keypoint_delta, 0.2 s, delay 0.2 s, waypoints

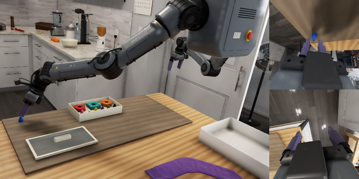R 349 424 1754, -9 98 19, 79 -5 61, 94. L -474 544 1034, -47 88 -6, 12 0 -99, 30. Base. Camera 608, 4 34 94, 99 -11 0

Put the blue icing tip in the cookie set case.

R499500501502501498502500497 L494515499503500497501500507 B499500500
